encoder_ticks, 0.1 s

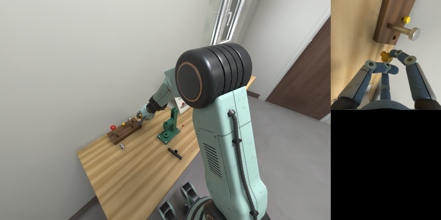R joints 8 15 112 67 18 -70, 558 -11 108, 56 19 -80, 82 -4 57, 27, tips 0 21 120, 19 8 151, -20 9 151. Torso joints 143. Base. Head -35 42. Camera 52 162 640, 60 -43 -67, -58 -82 0
2136,2221,3328,2816,2249,1253,27,0,21,120,19,8,151,-20,9,151,143,0,0,2048,1645,2530

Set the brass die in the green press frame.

2091,2183,3393,2870,2137,1306,12,0,22,120,9,7,148,-11,8,149,143,0,0,2048,1646,2530
